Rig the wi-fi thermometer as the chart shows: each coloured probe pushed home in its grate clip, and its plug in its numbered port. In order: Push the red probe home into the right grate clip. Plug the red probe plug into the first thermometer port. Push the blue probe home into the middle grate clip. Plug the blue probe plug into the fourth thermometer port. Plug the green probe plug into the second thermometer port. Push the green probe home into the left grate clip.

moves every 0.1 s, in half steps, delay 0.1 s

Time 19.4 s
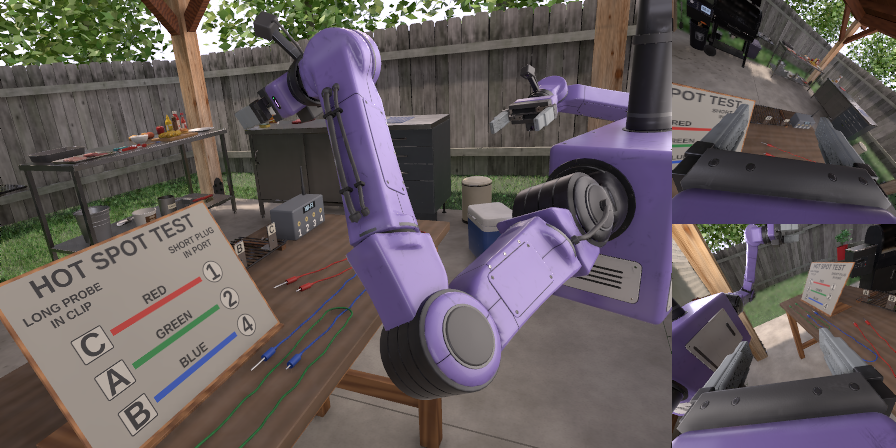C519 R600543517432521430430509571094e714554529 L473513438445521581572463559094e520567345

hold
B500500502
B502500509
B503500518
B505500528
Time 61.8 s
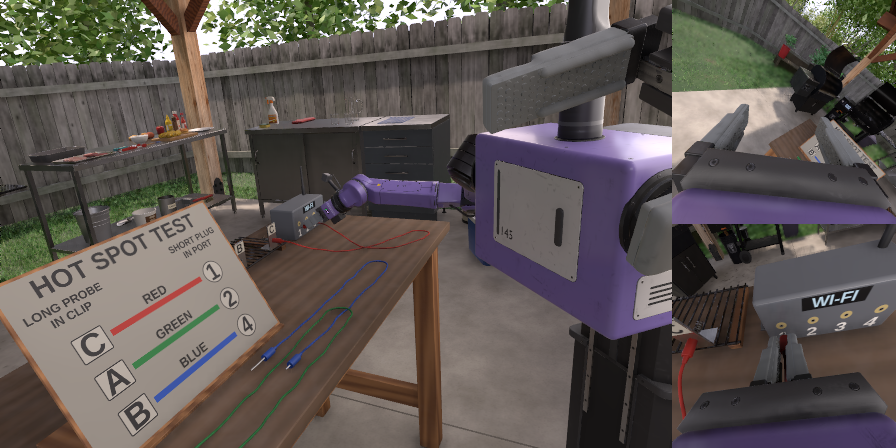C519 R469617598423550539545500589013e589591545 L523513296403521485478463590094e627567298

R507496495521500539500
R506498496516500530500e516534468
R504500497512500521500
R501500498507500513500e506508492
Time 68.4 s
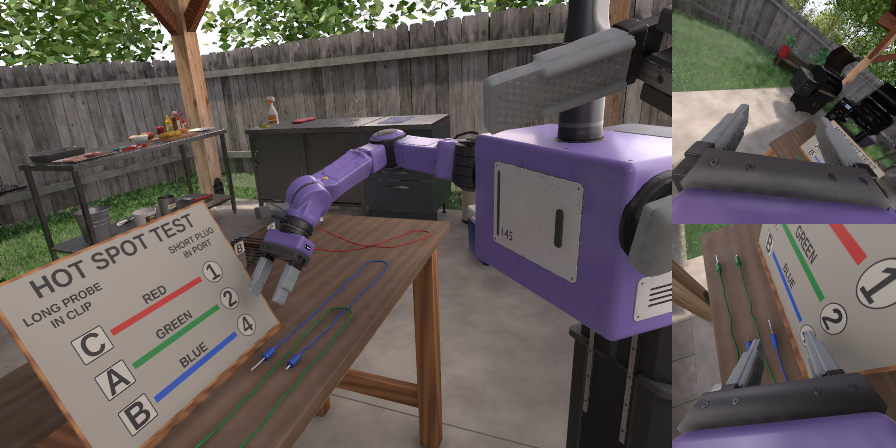C519 R458605447458574447419497559057e532555546 L523513296404521485478463590094e627567298

R500548455501484494500
R501534485
R501518498498496499500
R500508500
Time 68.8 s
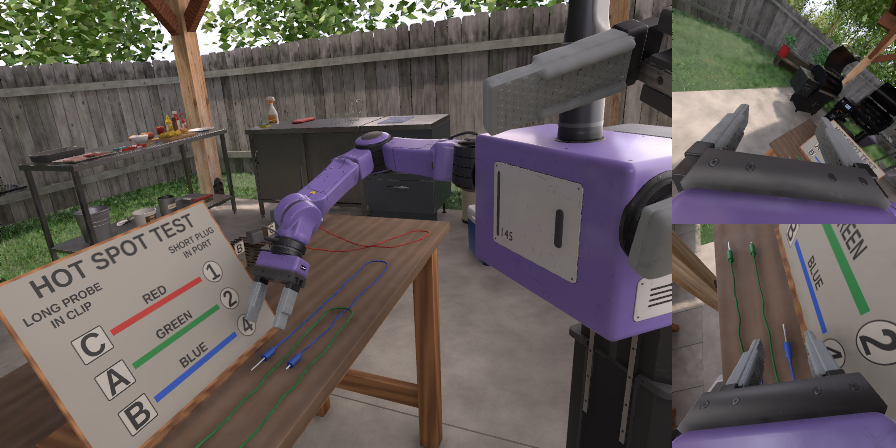C519 R458613439466576444414499552057e522555539 L523513296403521485478463590094e627567298

hold
hold
hold
hold
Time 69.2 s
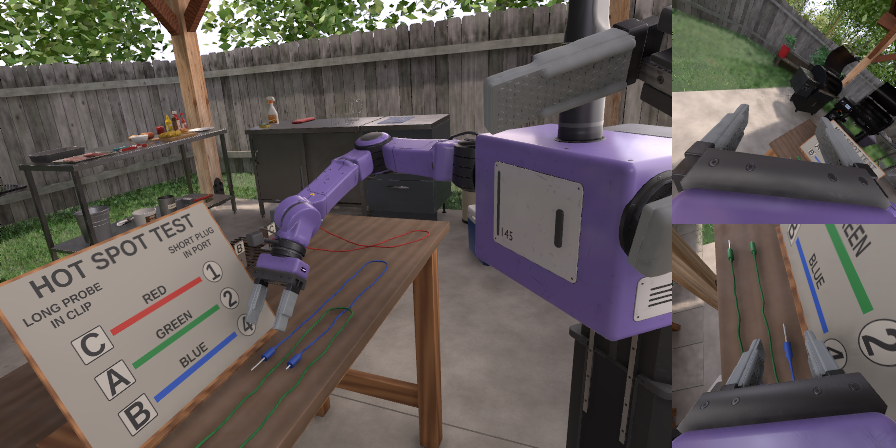C519 R458613439466575443414500551057e522555538 L523513296403521485478463590094e627567298

hold
hold
R501516503500498500472
R501534503
R501550503501496498500
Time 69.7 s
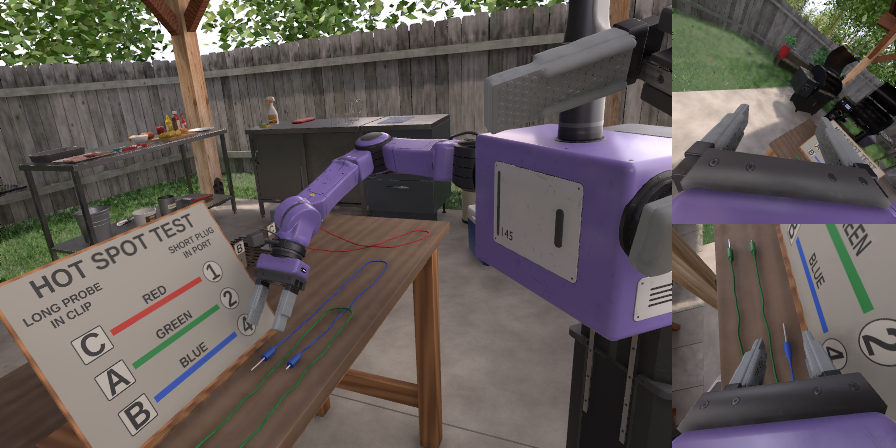C519 R458614439466575443414500551036e522555539 L523513296403521485478463590094e627567298

R500554504
R500550504
R501544503500498500500
R502538501
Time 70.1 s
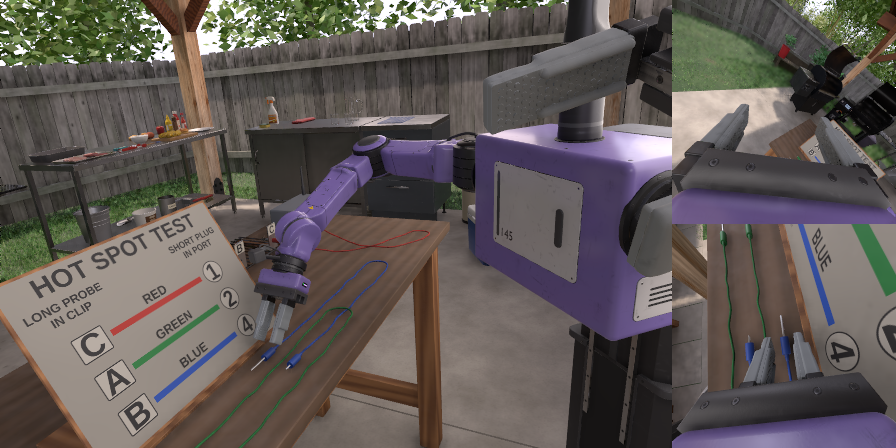C519 R458622439468576443413500549029e521557538 L523513296403521485478463590094e627567298

R502532501
R502522501
R500512500
hold
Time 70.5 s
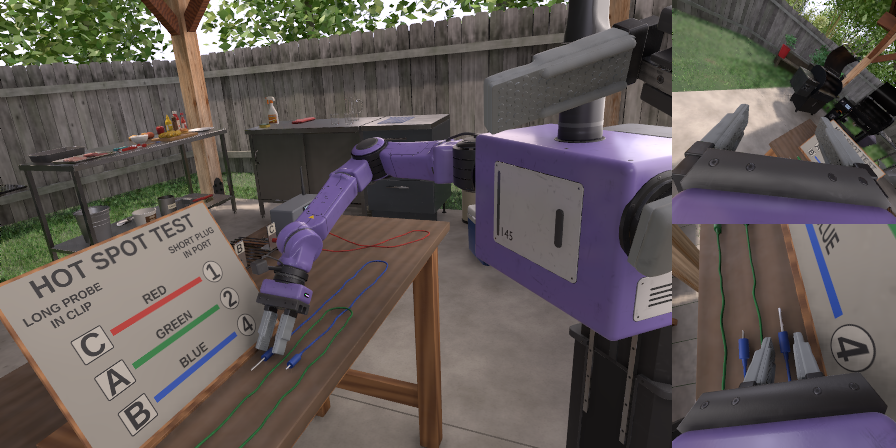C519 R458628440468576443413500549029e520559537 L523513296403521485478463590094e627567298

hold
hold
R500502500500500500472
hold
hold
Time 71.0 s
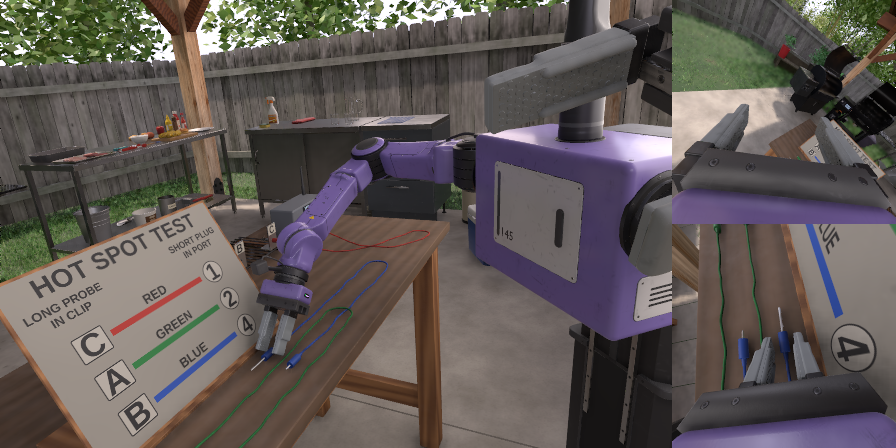C519 R458628440468576443413500549028e520559537 L523513296403521485478463590094e627567298

hold
hold
hold
R500476500500502500500
R500450504500504500500
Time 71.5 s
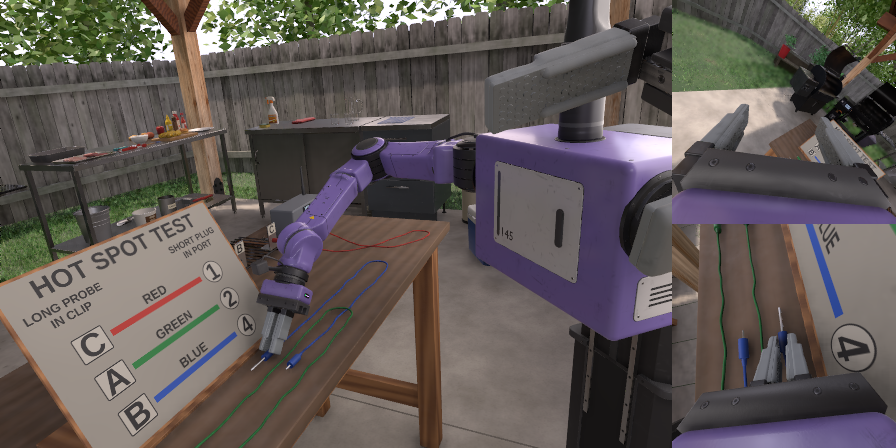C519 R458628440468575443413500549013e520559537 L523513296403521485478463590094e627567298

R505416522500508500500
R515402546500514500500
R527400576500518500500
R536408598501522498500
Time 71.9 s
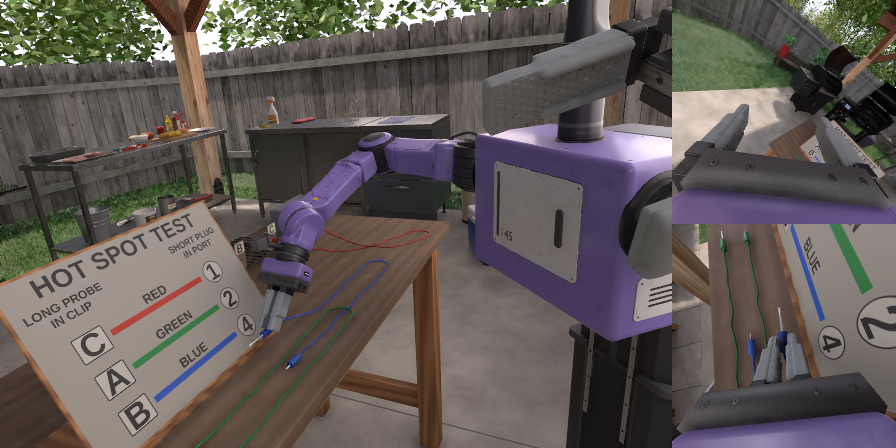C519 R459615444465575445415500553013e524556540 L523513296403521485478463590094e627567298

R540420618501526498500
R538430626501530498500
R532440632500536500500e629516551
R523448634500542500500
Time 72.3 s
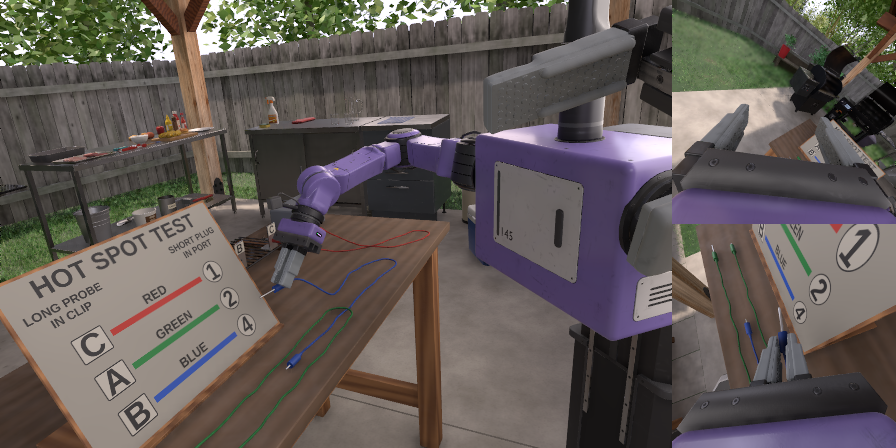C519 R465602463457575451424500566013e542556551 L523513296403521485478463590094e627567298

R513458631501548498500
R505466625501550498500
R496476616503552499500
R490482609502552501500
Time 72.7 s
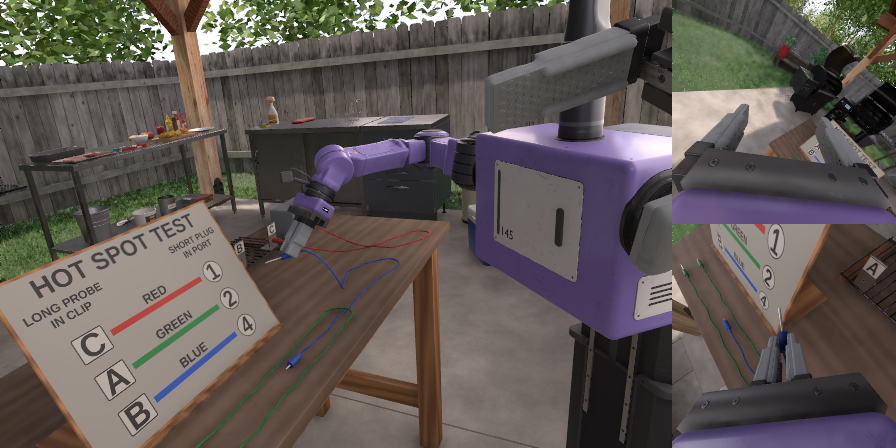C519 R467595484446576463444500583013e561559556 L523513296403521485478463590094e627567298

R488486601502552501500
R485490598500554500500
R485496593500554500500
R481502591500554500500e513490502
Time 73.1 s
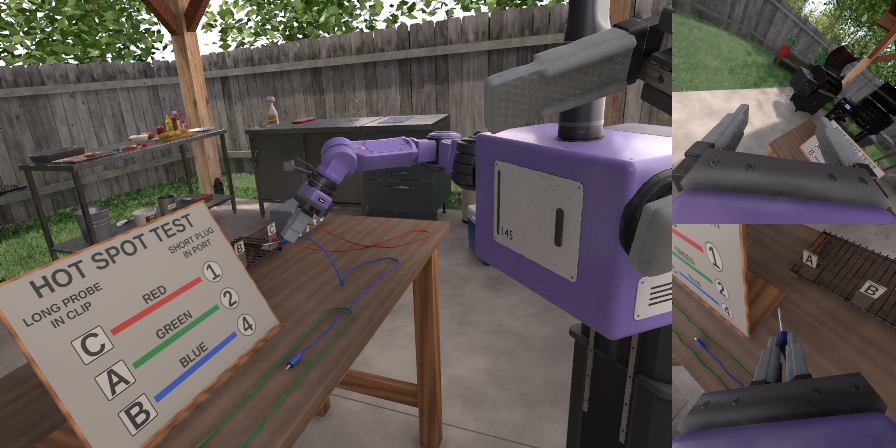C519 R465592501437576481471500596013e569560557 L523513296403521485478463590094e627567298

R480510586502552501500e504490500
R476520580502552501500
R472532571502552501500
R467548562500552500500
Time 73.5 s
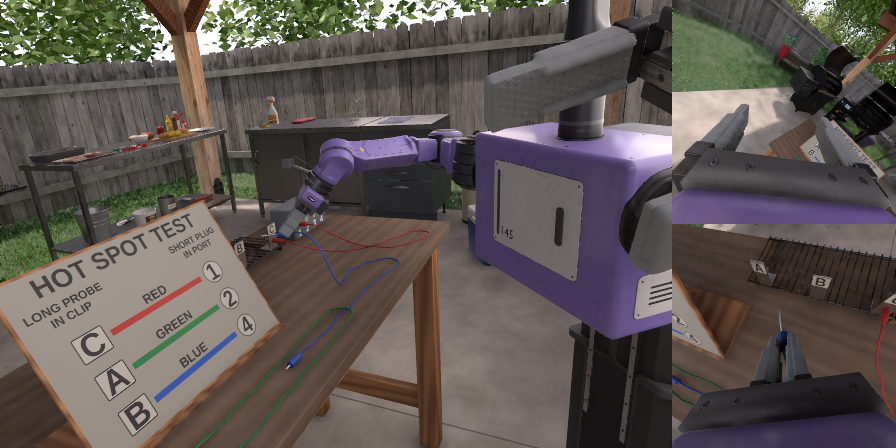C519 R461594515434575500500500600013e570559557 L523513296403521485478463590094e628567298

R457572550500552500500
R448592537500552500500
R439602528502548501500
R434596525502542501500
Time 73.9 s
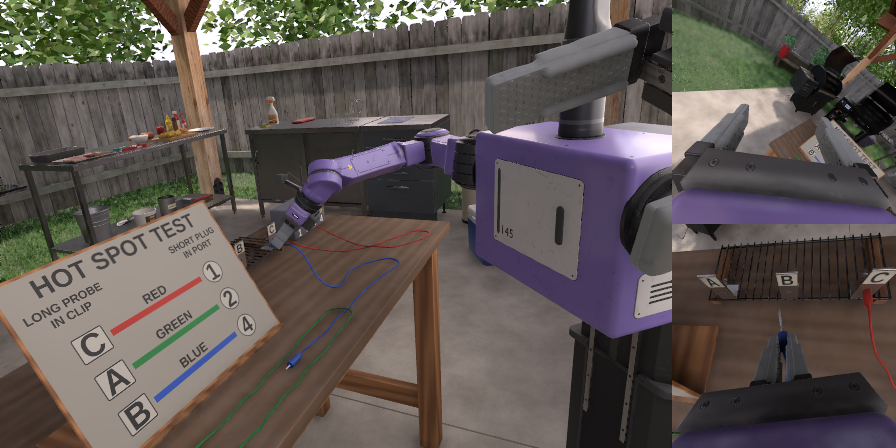C519 R454606523438576519529500596013e562558556 L523513296403521485478463590094e628567298

R438566525502530501500
R448536523
R467512517
R482502509500502500500
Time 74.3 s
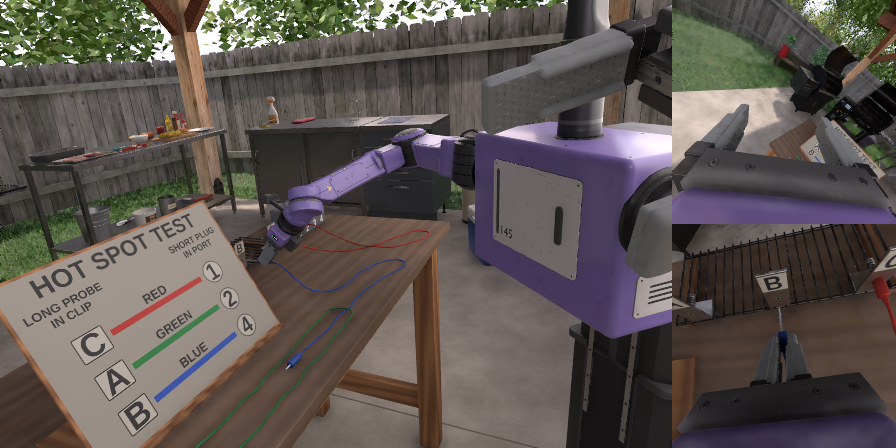C519 R445616526441575529544500590013e547557553 L523513296404521485478463590094e628567298

hold
R498500499
hold
hold
hold
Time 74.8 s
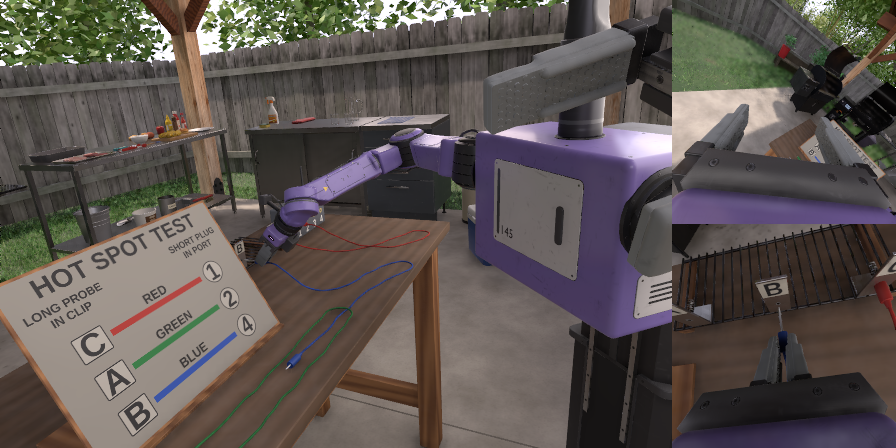C519 R443617527442575530545500589013e546557553 L523513296403521485478463590094e628567298

R495502502500502500500
R489504504
R484504505500504500500
R483502507
R479500512
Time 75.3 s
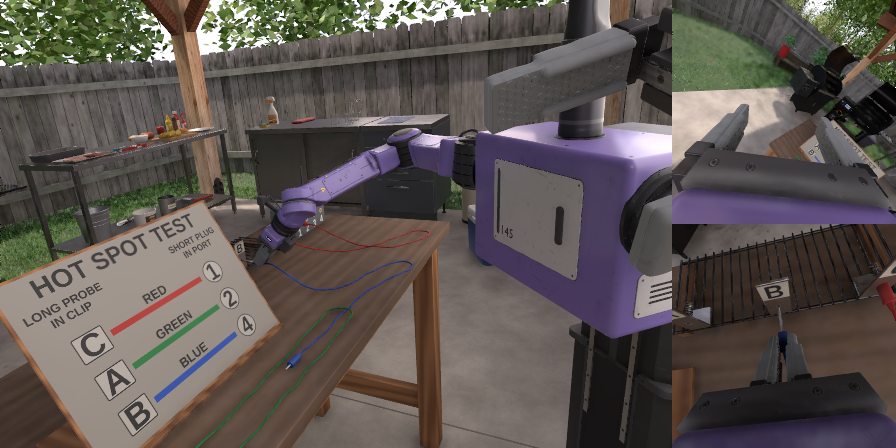C519 R441617528442575531546500589013e544557552 L523513296403521485478463590094e628567298

R472500515
R466500519
R464500518
R466498519
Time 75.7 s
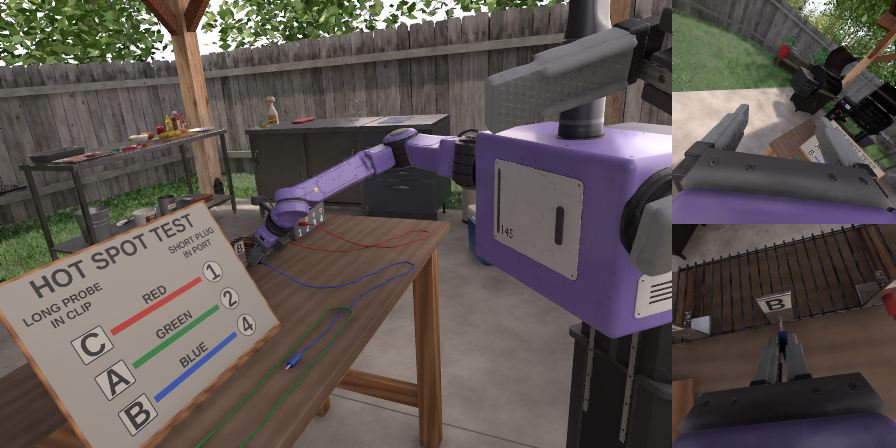C519 R437617530443576531547500588013e541556551 L523513296403521485478463590094e628567298

R466500519
R463500520e487504491
R466500519e486504493
R475500514e493504496
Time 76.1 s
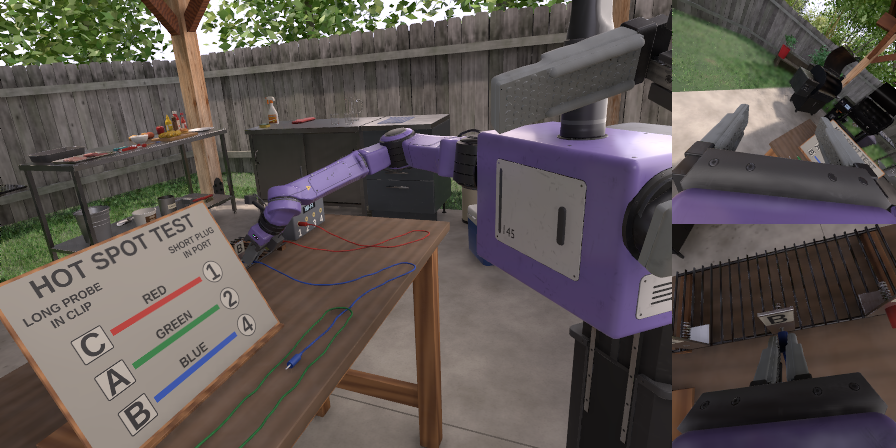C519 R433617532444577531547499588013e538556550 L523513295403521485478463590094e628567298

R484500510e497502496
hold
hold
hold
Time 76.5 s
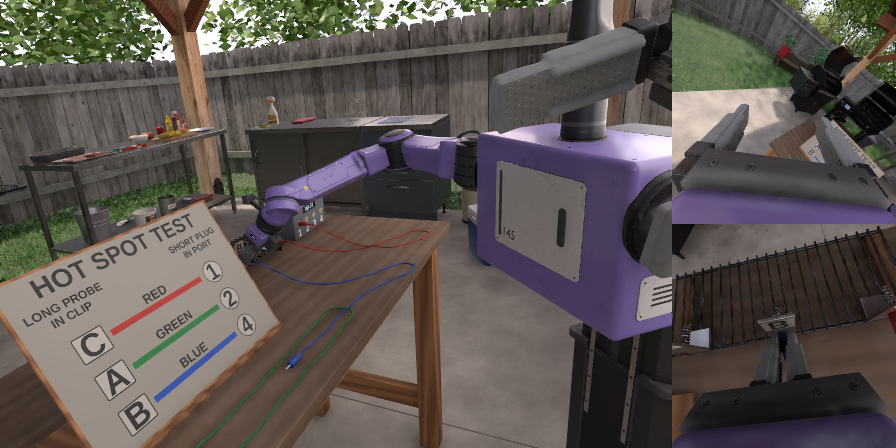C519 R432617533443577530547500588013e537557549 L524513295403521485478463590094e627567298

R494500504501500503500
R500500500500500500522
R502500501
hold
hold
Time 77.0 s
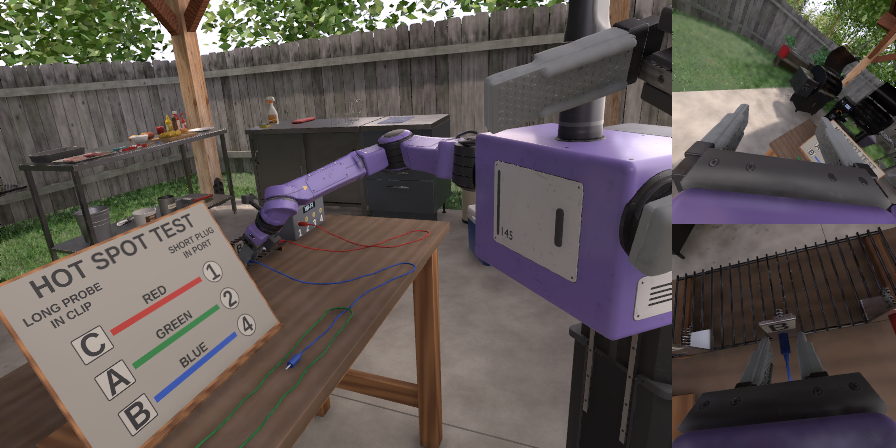C519 R431617533443577530547500588035e538556549 L523513296403521485478463590094e627567298

R505494498
R510480494
R517462488500496500500
R530446466500486500500
